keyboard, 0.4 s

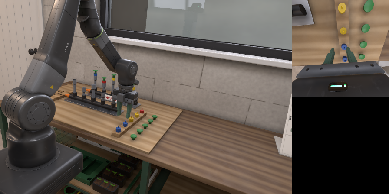R -66 422 898, -1 100 0, 91 1 -42, 39. Base. Camera 508, 3 34 94, 100 -10 0

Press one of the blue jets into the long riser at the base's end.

> d10 f6 s9
